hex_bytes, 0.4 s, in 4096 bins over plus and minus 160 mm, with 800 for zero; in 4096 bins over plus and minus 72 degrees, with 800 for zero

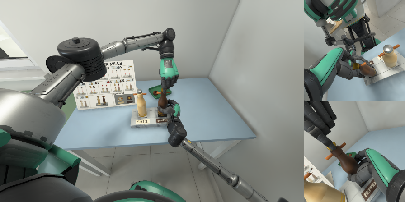R 56 415 394, -56 35 75, 79 -5 61, 46, tips 15 14 124, 20 76 125, 5 75 125, -12 72 122, -28 90 109. L 50 305 396, -1 100 0, -8 0 100, 12, tips 16 -29 124, 15 -65 126, 6 -45 64, -10 -43 57, -22 -41 52. Base. Head 21 40. Camera 530, -2 70 72, 100 3 0

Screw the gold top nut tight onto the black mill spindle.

800800800800800800AB58008008008008008008008008008008008008008008007FF8018058047F73E2D487FE83E8057FE7B1802800800800800800800800800800800800800800800
